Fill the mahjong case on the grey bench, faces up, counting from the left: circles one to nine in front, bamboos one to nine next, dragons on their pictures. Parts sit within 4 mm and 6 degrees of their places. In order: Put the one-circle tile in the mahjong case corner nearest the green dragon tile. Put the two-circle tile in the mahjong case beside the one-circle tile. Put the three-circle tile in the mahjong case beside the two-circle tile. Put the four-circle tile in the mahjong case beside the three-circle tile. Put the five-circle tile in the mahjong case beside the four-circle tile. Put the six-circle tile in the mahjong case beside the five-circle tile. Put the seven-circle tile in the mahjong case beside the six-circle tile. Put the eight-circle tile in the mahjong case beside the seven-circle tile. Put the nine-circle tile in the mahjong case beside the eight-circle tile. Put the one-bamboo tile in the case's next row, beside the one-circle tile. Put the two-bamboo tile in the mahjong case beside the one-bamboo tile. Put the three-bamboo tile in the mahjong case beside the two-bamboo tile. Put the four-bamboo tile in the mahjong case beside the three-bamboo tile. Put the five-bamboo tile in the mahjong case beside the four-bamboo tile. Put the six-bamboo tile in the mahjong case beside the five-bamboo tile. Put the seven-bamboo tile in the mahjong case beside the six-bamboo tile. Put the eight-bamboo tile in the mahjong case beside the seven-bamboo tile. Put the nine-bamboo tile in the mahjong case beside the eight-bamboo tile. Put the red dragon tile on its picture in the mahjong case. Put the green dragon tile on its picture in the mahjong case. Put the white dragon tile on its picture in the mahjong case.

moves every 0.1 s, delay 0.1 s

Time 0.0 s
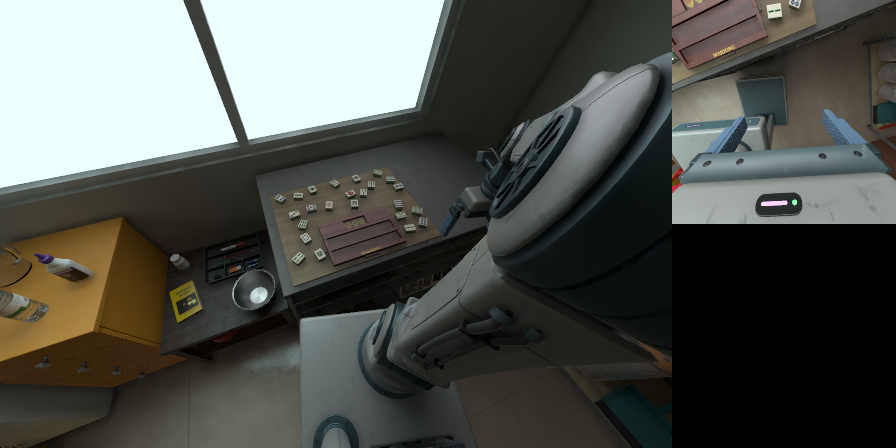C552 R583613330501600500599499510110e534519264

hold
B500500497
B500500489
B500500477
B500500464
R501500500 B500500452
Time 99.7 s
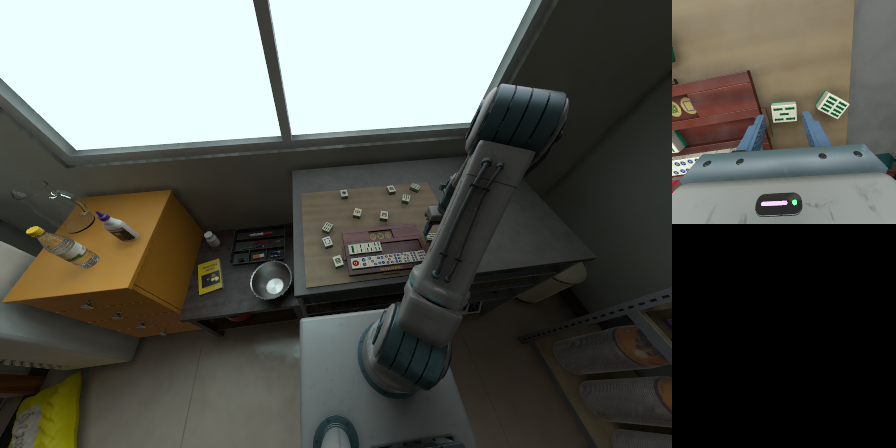C552 R593674370500600500600500503053e564543326

R500500500
R500504500500500500503
R500512500
R501516499
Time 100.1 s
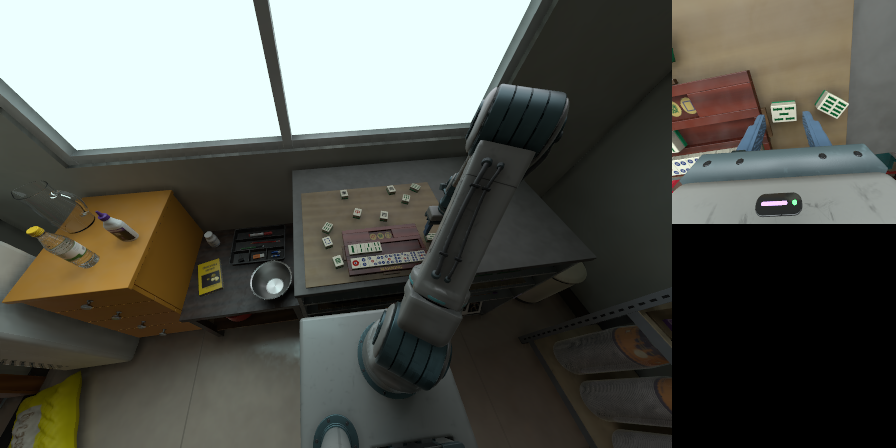C552 R593674370500600500600500503056e564544326

R501514499
R500509500501500500493
R500505500
R500502500500500500460
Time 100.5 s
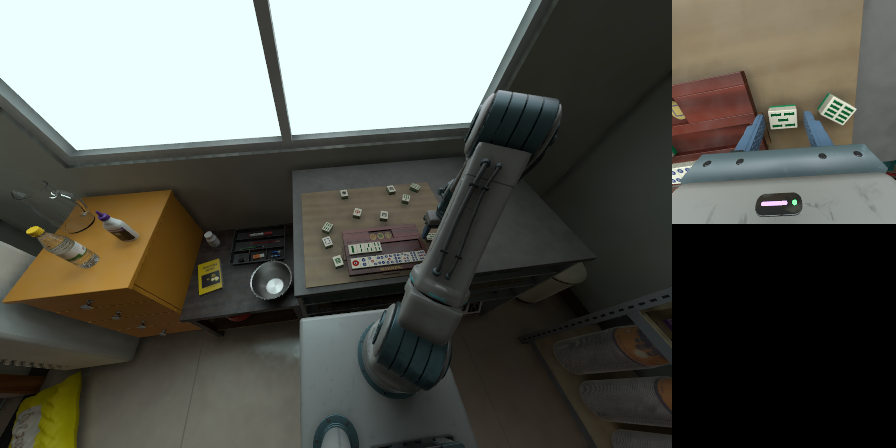C552 R594679369500600500600500503054e566547328

R500500500500500500460
R500500500500500500490
R500500500500500500490
R500493500500500500490
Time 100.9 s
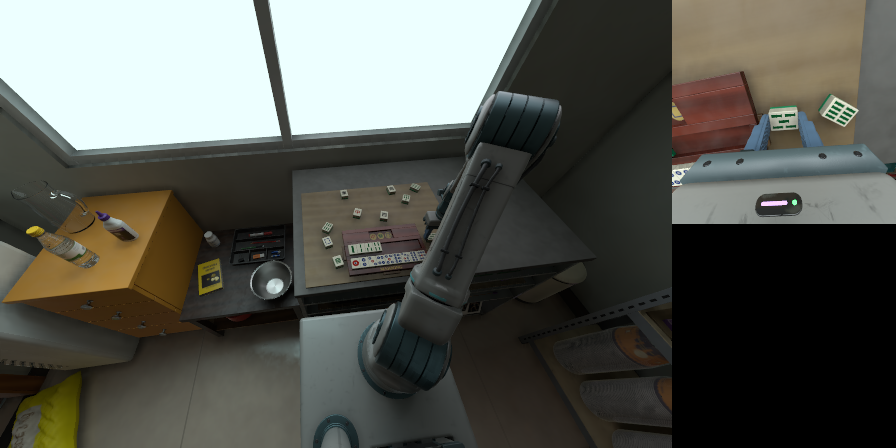C552 R594680369500600500600500503039e566547329

R500480500
R496472499500496500500
R489475497500488500500
R478483494500477500500
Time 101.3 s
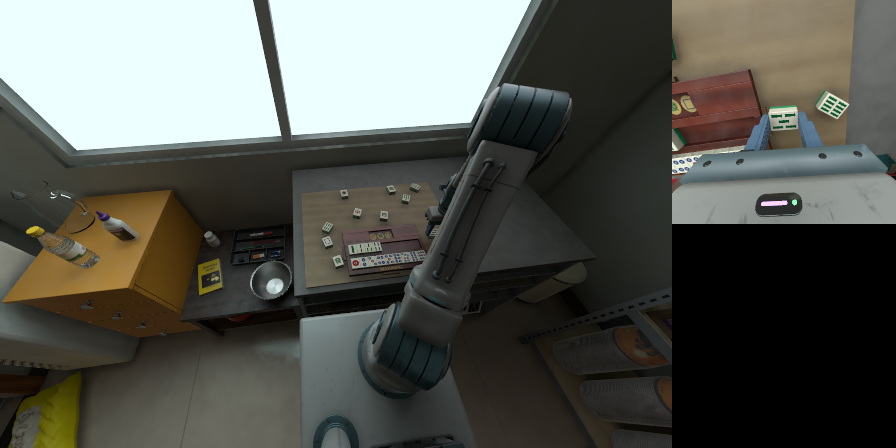C552 R593672369500600500600500506039e564543325

R467488492500466500500
R460491490500459499500
R457496490499456500500
R457499490499456500500
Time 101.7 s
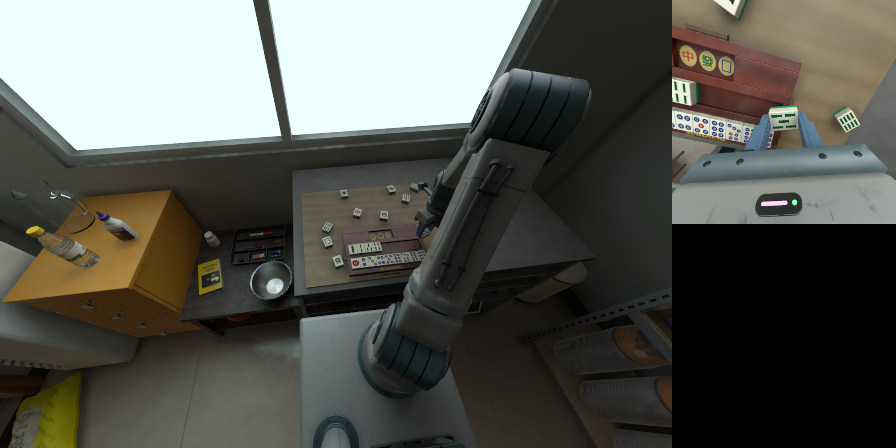C552 R579668366500600500586499552039e560537319

R458500490500456500500
R458500489500456500500
R458501489500456500500
R461503491499459500500
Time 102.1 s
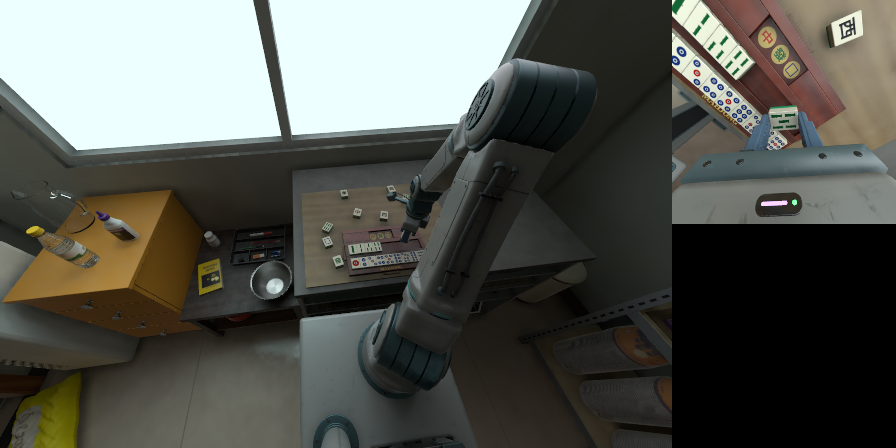C552 R562668362500600500540500592039e556534316

R466507492500464500500
R473509493500472501500
R481508495500481501500
R490506498500490500500
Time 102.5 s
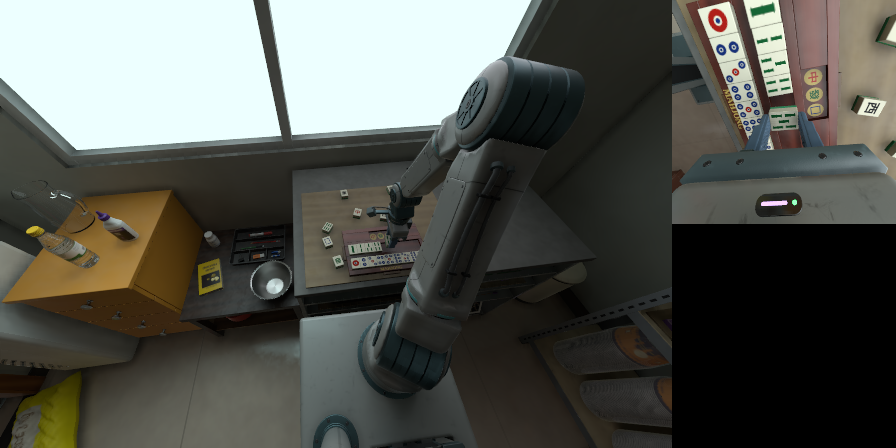C552 R549670359500600500494500600039e553534316

R496505499500496500500
R499504500
hold
hold
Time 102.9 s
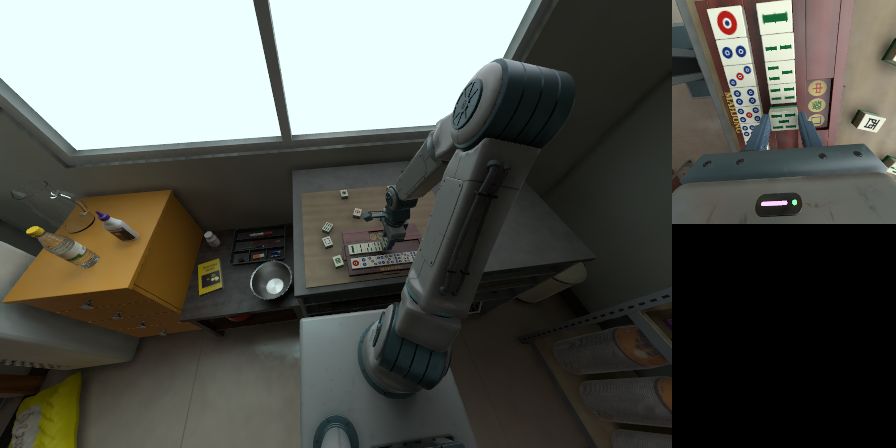C552 R547672359500600500488500599039e552535318

hold
R500506500
R500511500
R500513501
R499511501
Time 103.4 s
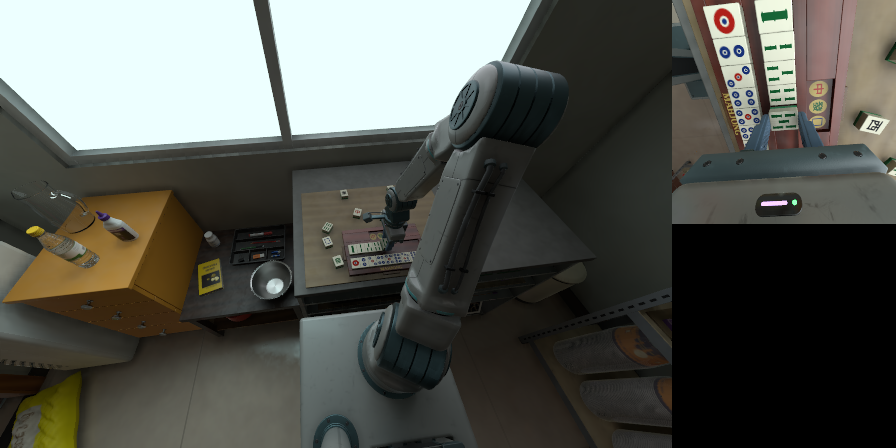C552 R547674359500600500488500599039e552536320

R499509500
R498507500
R498504500
hold
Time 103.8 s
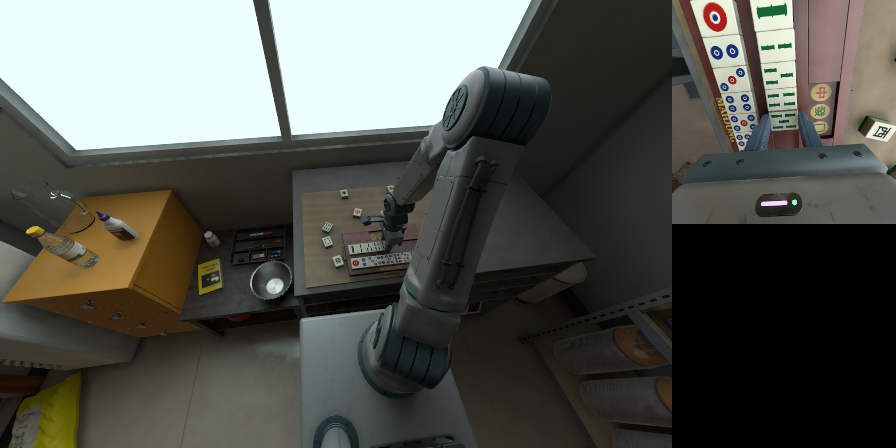C552 R547678359500600500488500599039e552538324

hold
R500501500500500500510
R500501500500500500507
hold
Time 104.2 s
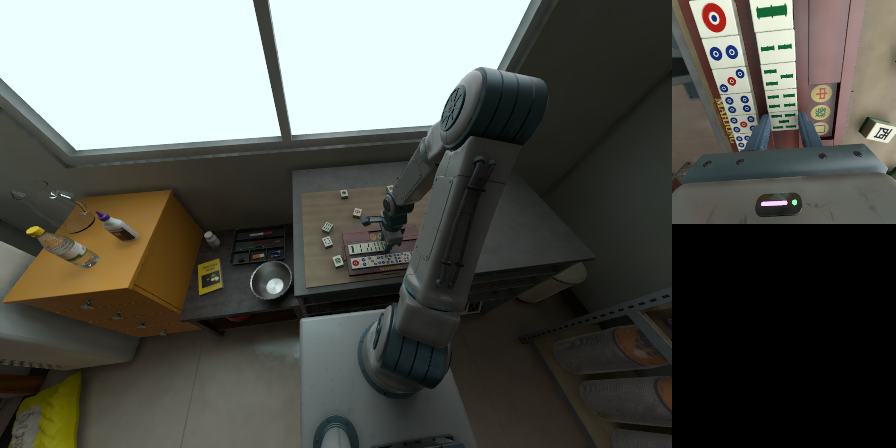C552 R547678359500600500488500599039e552538324

hold
R500493499
R500483499
R494477502500502500504
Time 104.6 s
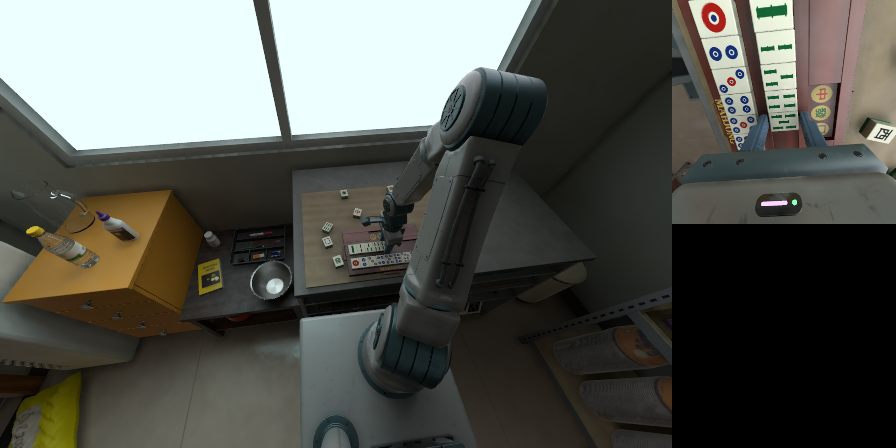C552 R546678359500600500488500599046e552538323

R484479507500505500500
R468486514500509500503
R453493520500514500500
R444498524500517500503
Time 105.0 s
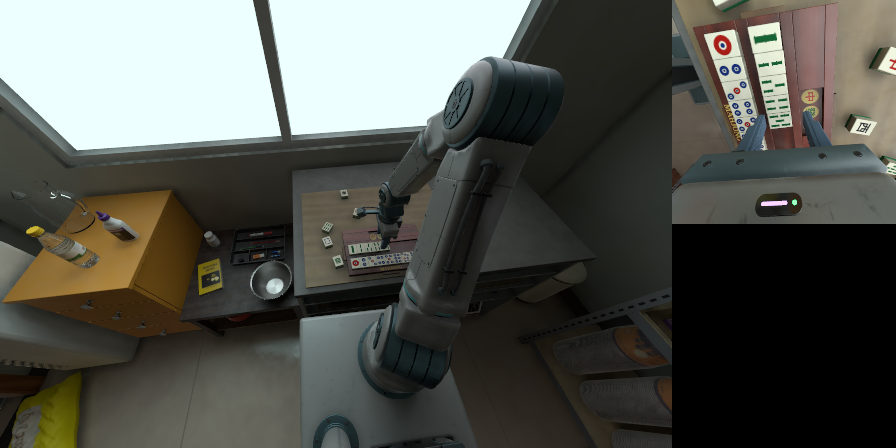C552 R540670362500600500494500600053e548534319

R440500526500519500500
R440500526500519500500
R439501525500519500500
R443504524500517500500
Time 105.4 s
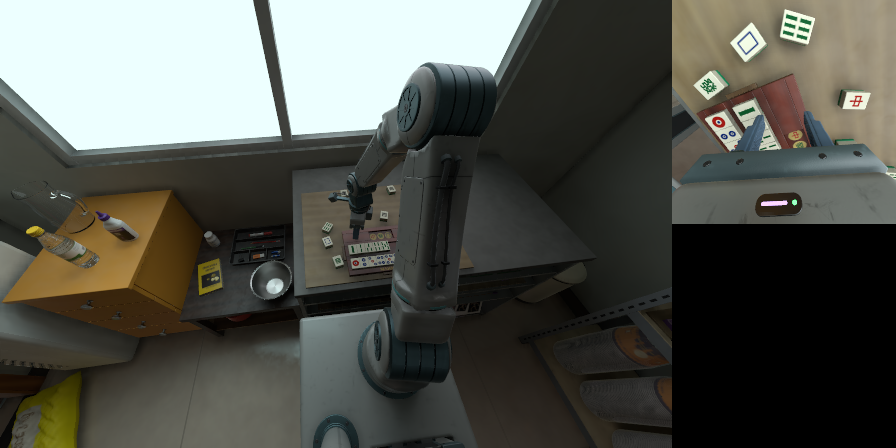C552 R517670372500600500520500598056e534537325

R450508521500515501500
R462509516501512501500
R474508511501508500500
R485505506501505500500
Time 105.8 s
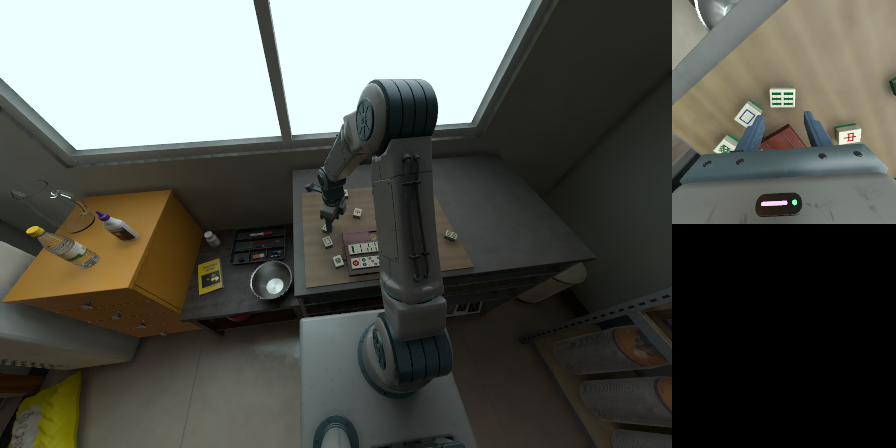C552 R497672380500600500540500592056e521543331

R494502503
hold
hold
hold
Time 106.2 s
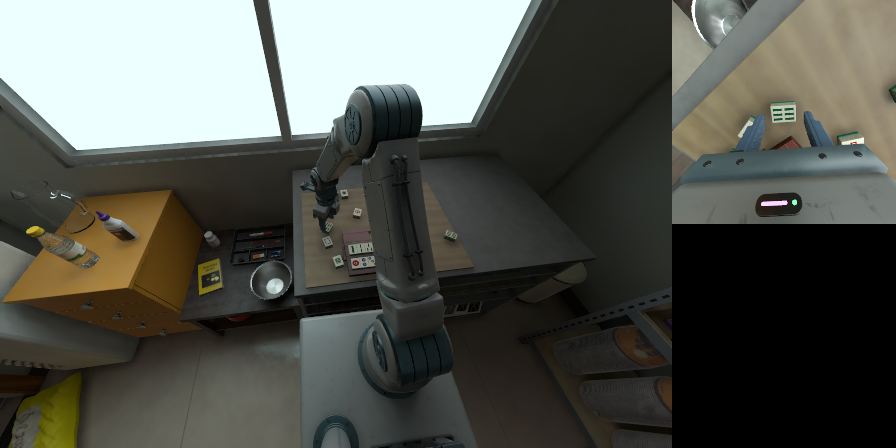C552 R493674382500600500544500590056e518545333

R501508500500501500500
R501514499500502500500
R501516499
R500512500500501500493
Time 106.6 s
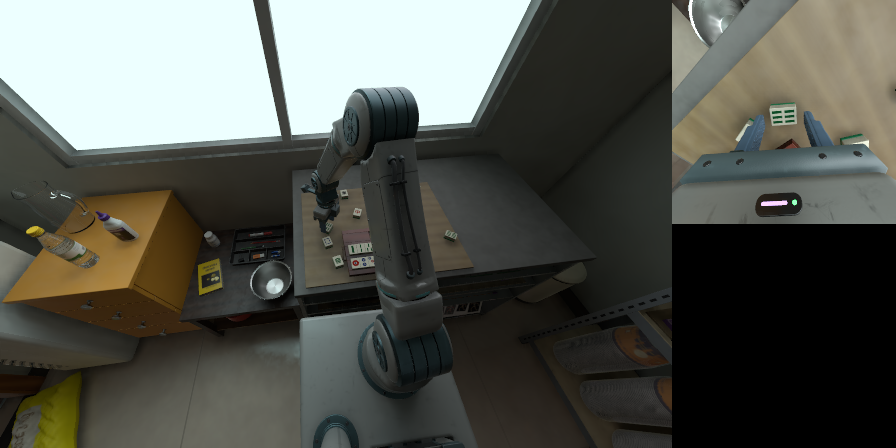C552 R494677382500600500546500589056e518547334

R500507500
R500504500500500500460
R500501500500500500460
R501501500500500500490
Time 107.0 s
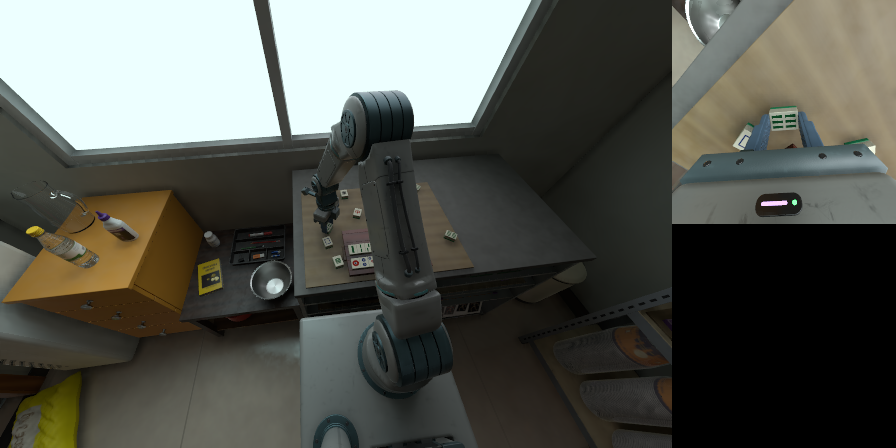C552 R493680382500600500546500589039e517549336

R501501500500500500490
R501499500500500500490
R501487500
R502475499500499500500
R512472495500496500500
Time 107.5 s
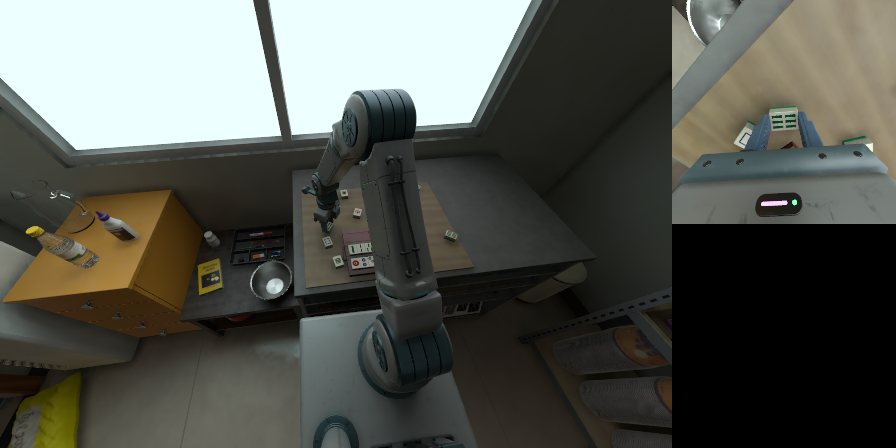C552 R494677382500600500546500589039e517548335

R526478490500493500500
R546485485500488500500
R560489479500483500500
R568494476499481500500
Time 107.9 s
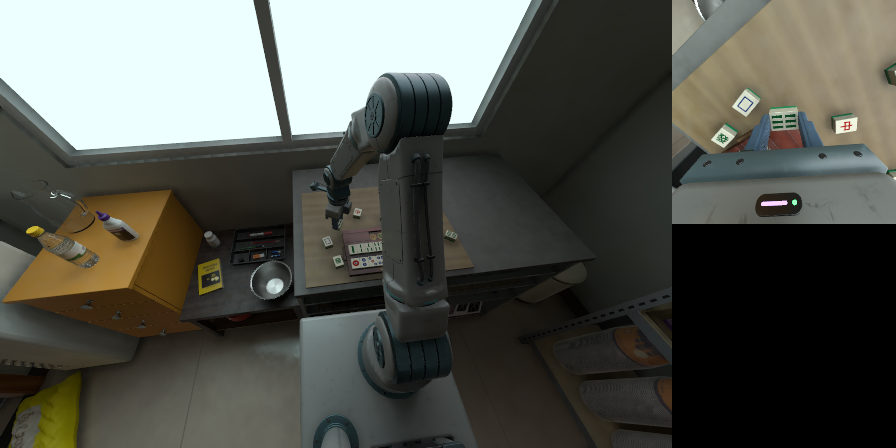C552 R507669377500600501534499594039e525540328

R570498476499481500500
R570501476500481500500
R568502476500481500500
R561505478500483499500
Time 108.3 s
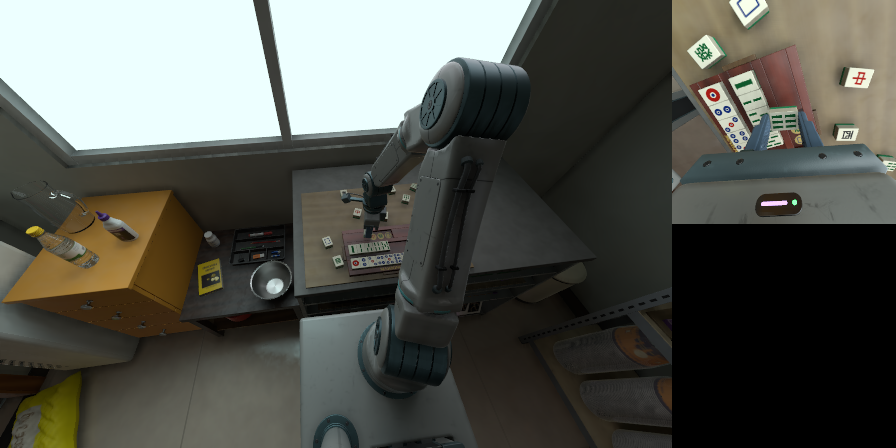C552 R534668368499600500508500600039e542535321

R551508482500485499500
R537509487500489499500
R524507491499493500500
R511506496
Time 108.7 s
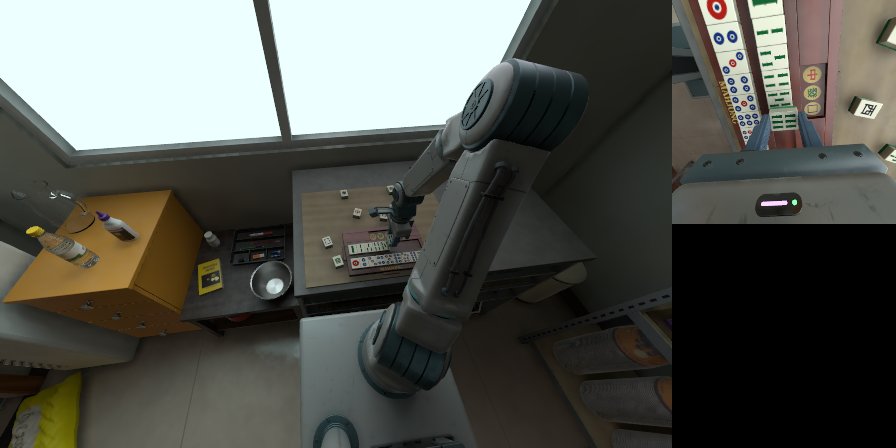C552 R553671361500600500489500599039e555534317

R503505499500499500500
hold
hold
hold
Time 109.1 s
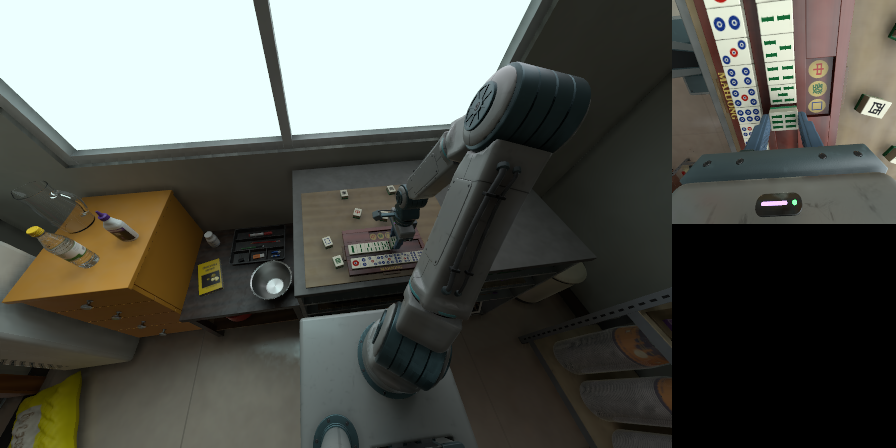C552 R555672360500600500488500599039e557535318

R500505501
R499511501
R499513500
R499511500
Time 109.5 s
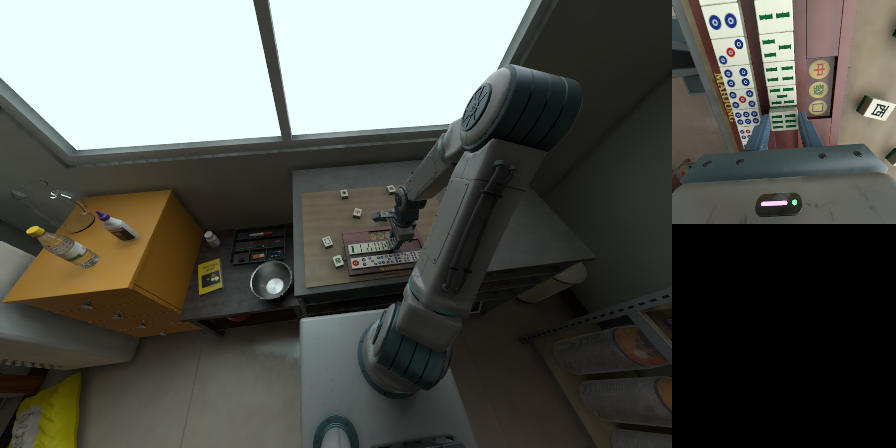C552 R554675360500600500488500599039e557537319

R498508500
R498507500
R498504500
hold
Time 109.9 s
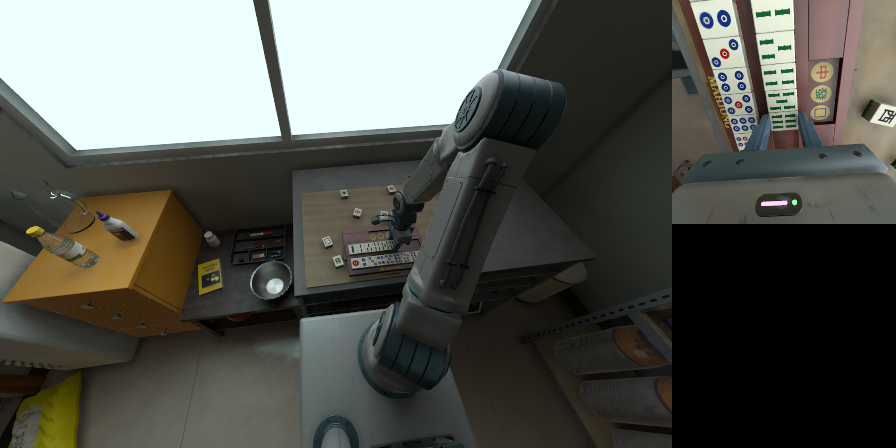C552 R554678360500600500488500599039e557539323

hold
R499501500500500500510
R499501500500500500507
hold
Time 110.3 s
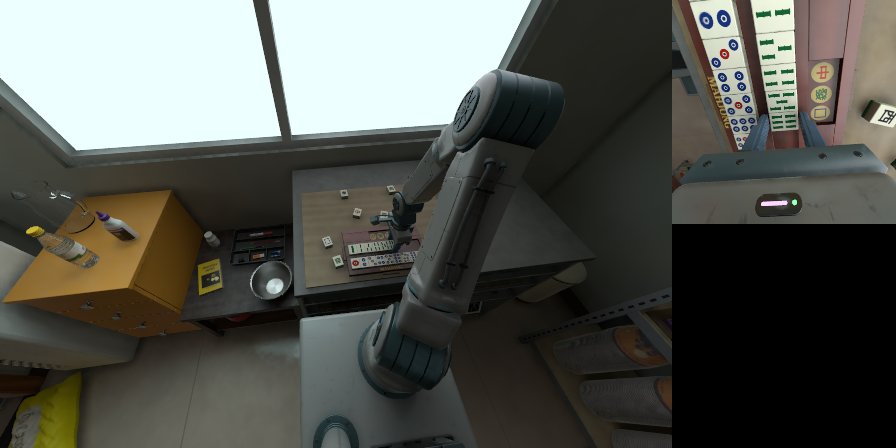C552 R554678360500600500487500599049e556539323

hold
R500494500
R500484500
R502477505500501500504
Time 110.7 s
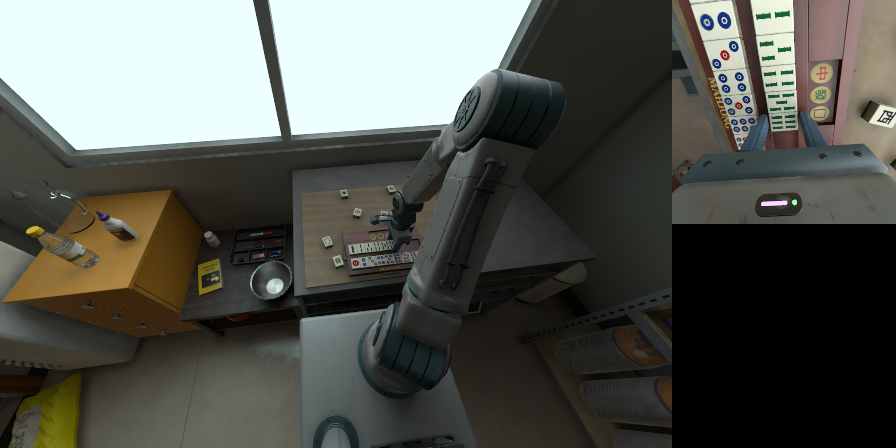C552 R553677360500600500488500599046e556539323

R506478514500503500500
R512485529500506500507
R518493543500510500500
R522498553500512501510
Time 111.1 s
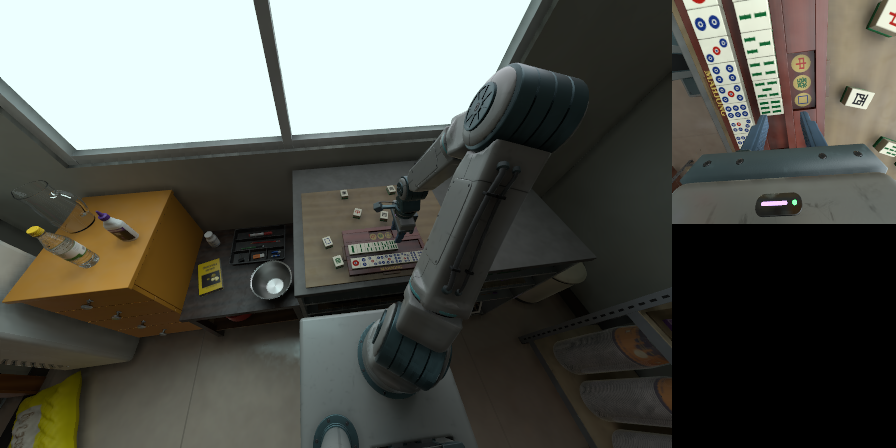C552 R557669368500600500493500600046e557536318

R524500557500513500500
R524500557500513500500
R523500556500512500500
R523500556501512500500
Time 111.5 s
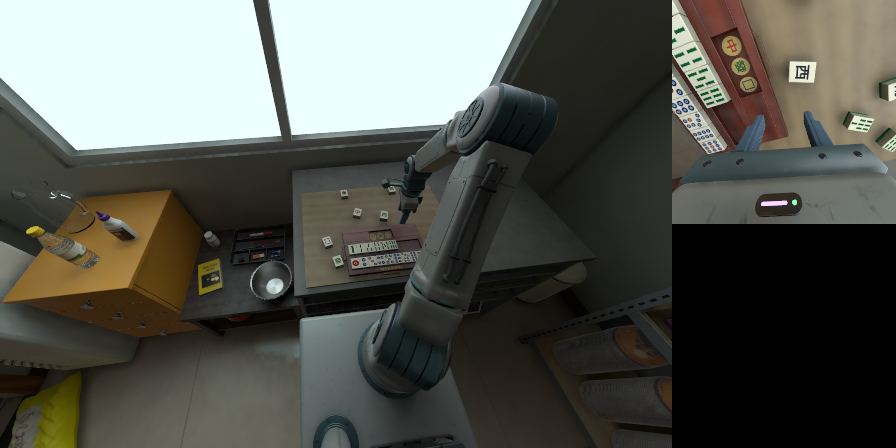C552 R567669390500600500512500599056e562545328

R524501556501512500500
R521504553501512500500
R519508546500511500500
R515509536500508499500
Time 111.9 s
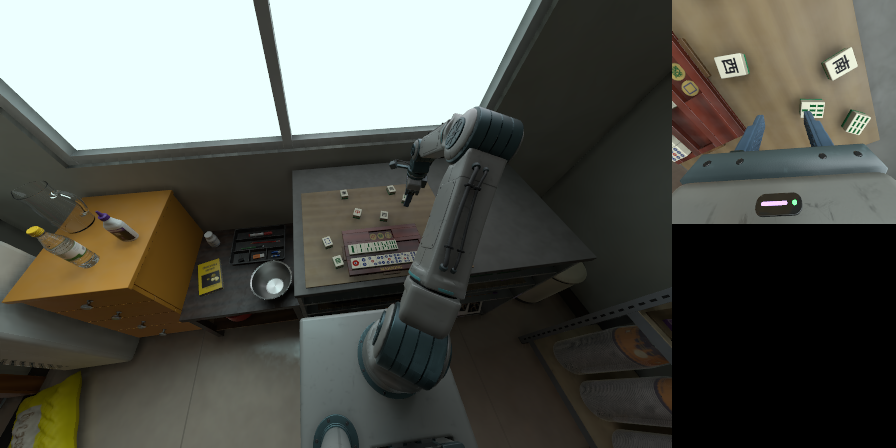C552 R576671412500600500528500596056e565558339

R511507525501505499500
R506505514501503500500
R503502506
hold
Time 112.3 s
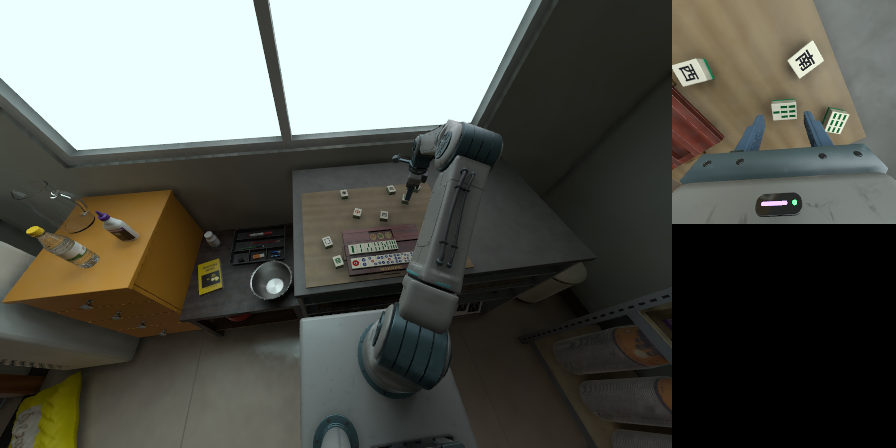C552 R580674421500600500534500594056e566568346

hold
hold
R499508499
R498516499
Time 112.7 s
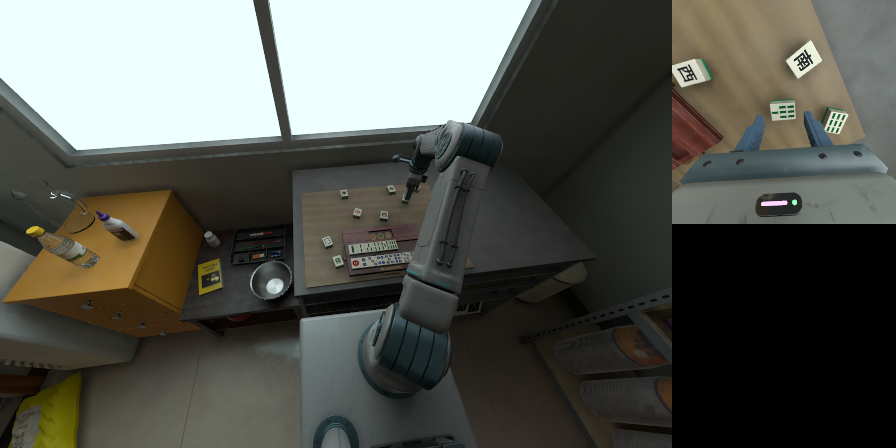C552 R580674421500600500535500594056e566569346

R498518500
R500513501500500500493
R500507500
R500503499500500500460
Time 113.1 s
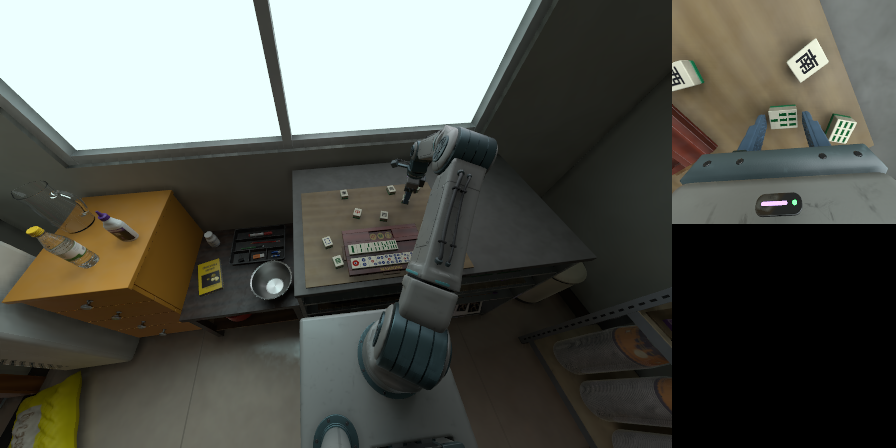C552 R579680421500600500535500594049e567572348

R500501500500500500460
R500501500500500500490
R500501500500500500490
R500498500500500500490
R500487500
R499475499500502500500
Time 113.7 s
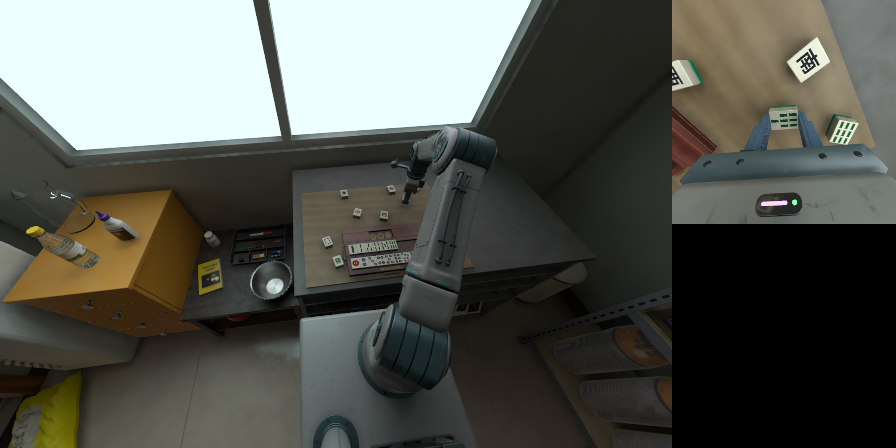C552 R579680421500600500535500594039e567572348

R498472492500509500500
R496478484500519500500
R493485474500533500500
R490489466500544500500
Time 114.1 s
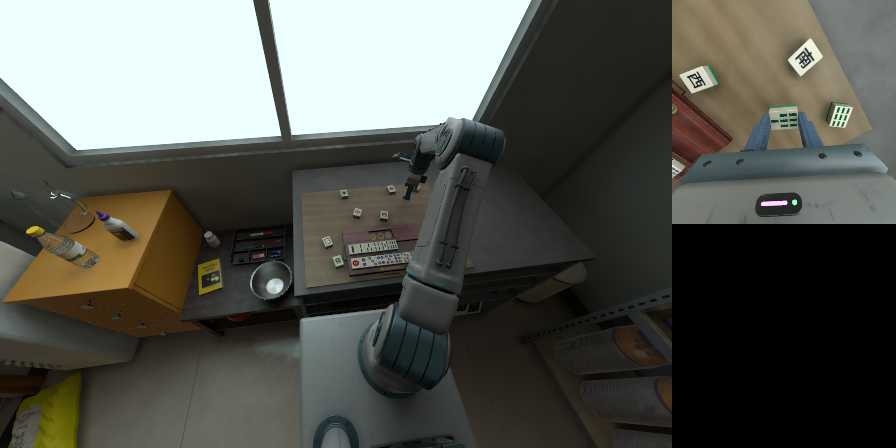C552 R579671418500600500546500589039e565564344

R489493461500550500500e475468483
R489497459499552500500
R489500459499552500500
R489500460499552500500
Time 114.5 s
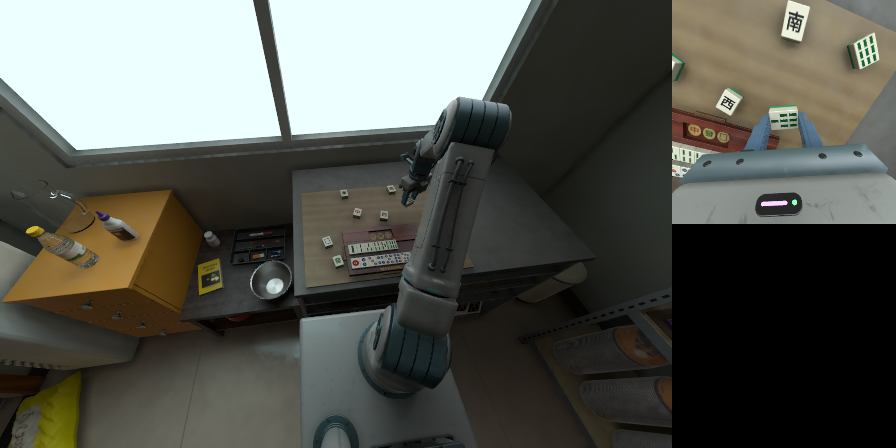C552 R574668403500600501591500542039e556551337

R489500460499551500500
R489500460499551501500
R489501460500552501500
R489500460500552500500
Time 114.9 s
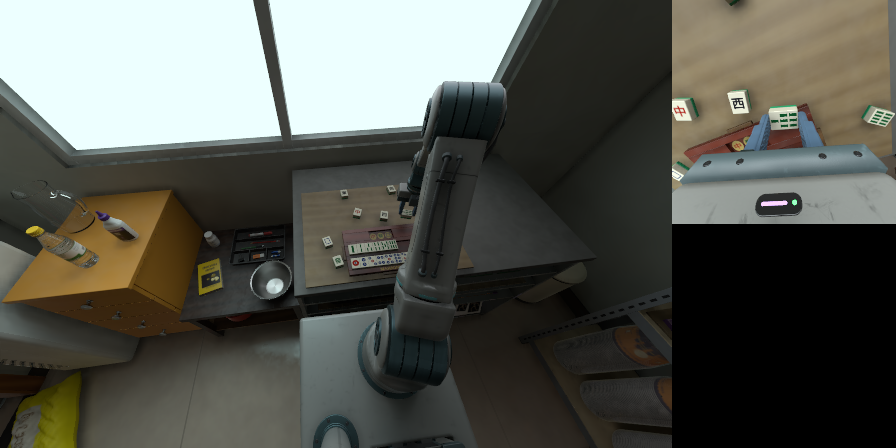C552 R570668387500600500596500472039e547543331

R489500460499551500500
R489501461499550500500
R491505464499546501500
R492508470500539500500
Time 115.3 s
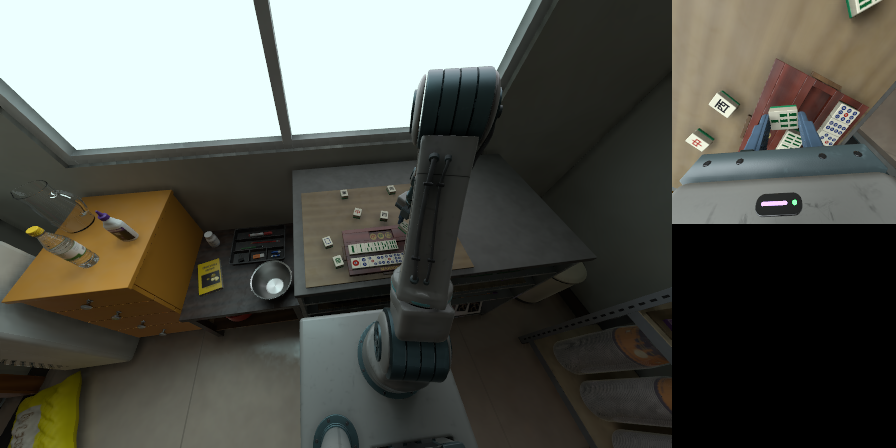C552 R566668371500600500554500416039e539537325

R494508479500528500500
R496507487499517500500
R498506493499508500500
R499505497
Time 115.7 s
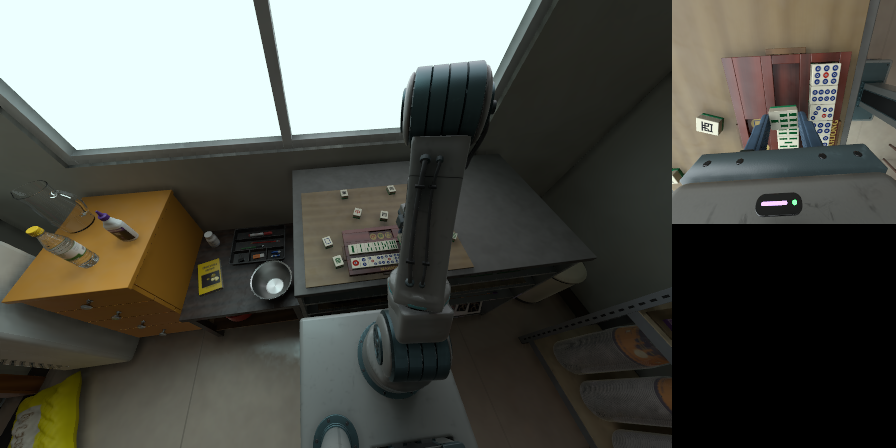C552 R563670362500600500515500401039e536536324

R499503500
hold
hold
hold
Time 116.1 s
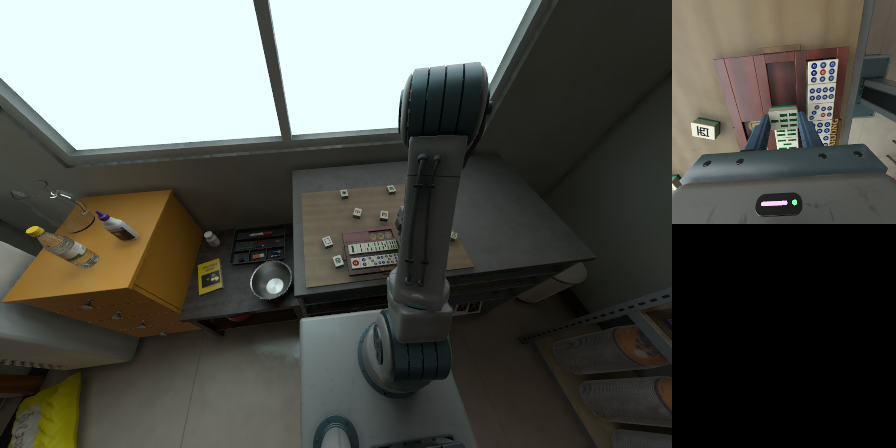C552 R563672361500600500513499401039e535537325

R501505499
R501510499
R500513499
R499511500
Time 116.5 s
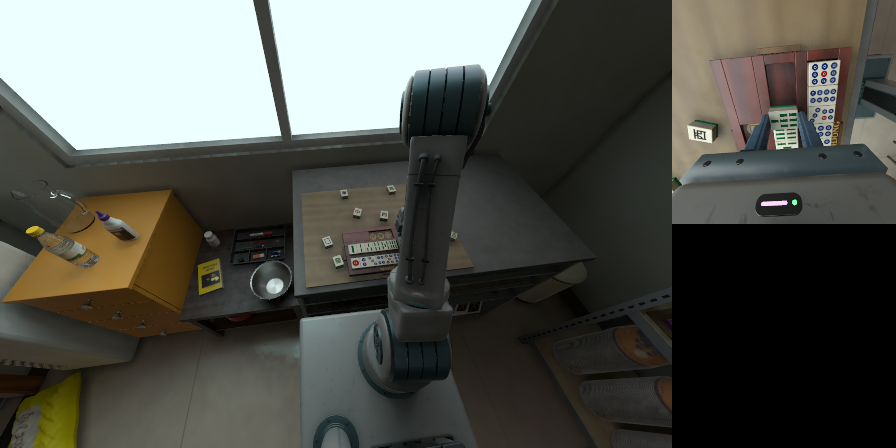C552 R563675361500600500513499401039e536538326

R499509500
R498507500
R498504500
hold
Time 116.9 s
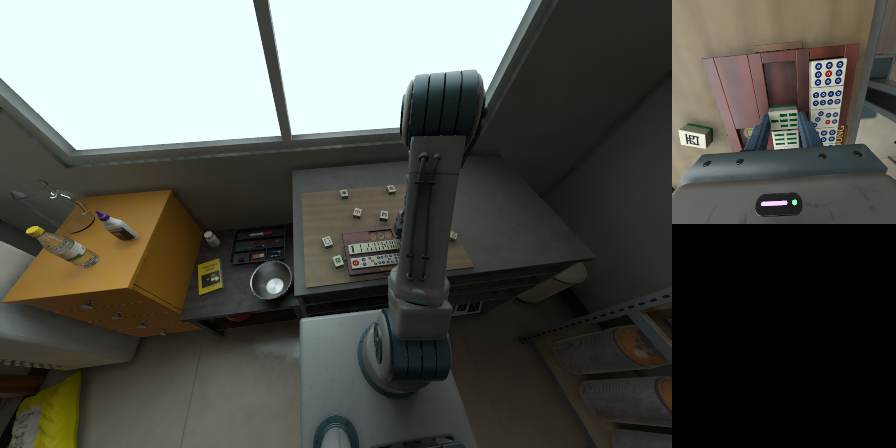C552 R562678361500600500513500401039e537540329

hold
hold
R500501500500500501510
R500501500500500501507
hold
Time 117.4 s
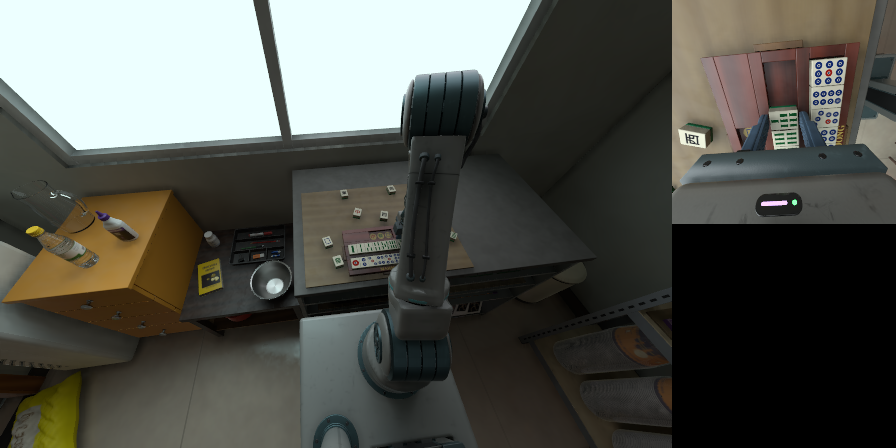C552 R562678361500600500513500401049e538540329

hold
R500494500
R500485500
R505479501500497500504
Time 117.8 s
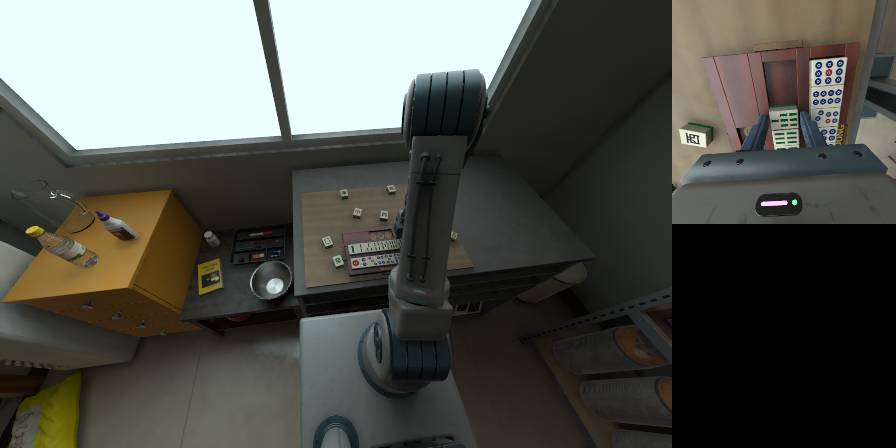C552 R562677361500600500513500401046e538540328

R514479503500492500500
R530485506500485500503
R545492509500477500500
R555498511500472500503
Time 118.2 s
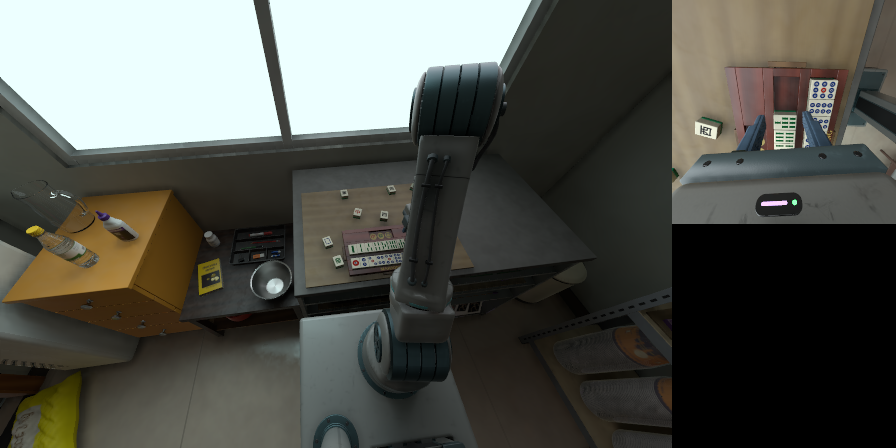C552 R570670362500600500527500404053e539536324

R558500513501471499500
R558501513501471499500
R557501512500470500500
R554504511500472500500
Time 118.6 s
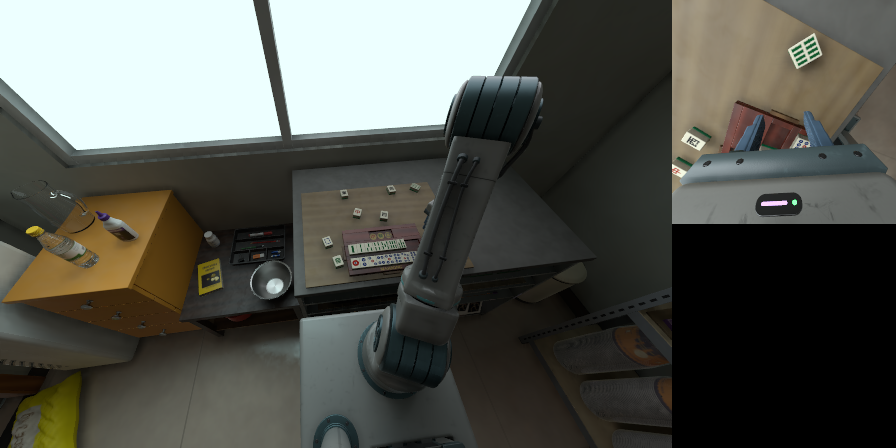C552 R593670367500600500563500422056e554540326

R548507510500475500500
R537509508501481499500
R525508505501487499500
R514505503501493499500
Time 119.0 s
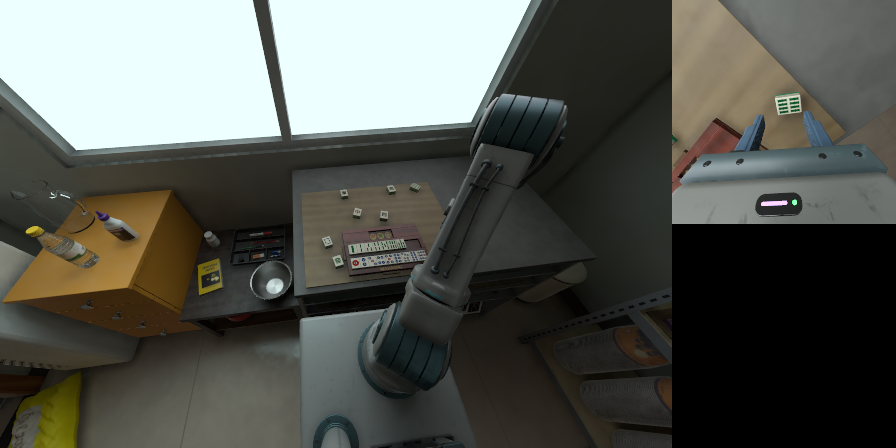C552 R611673370500600500584500446056e568547328

R505502501500497500500
hold
hold
hold
hold
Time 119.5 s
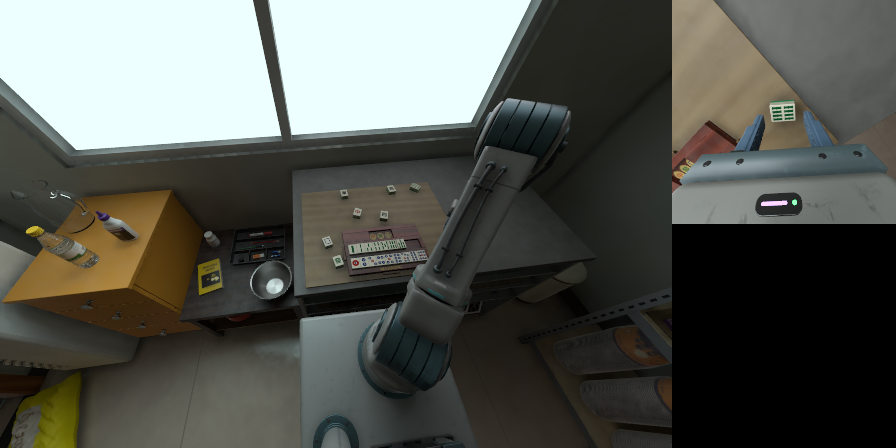C552 R613674371500600500586500450056e571549328

R499507501
R499515501
R499517501
R500513500500500500493
R500506500
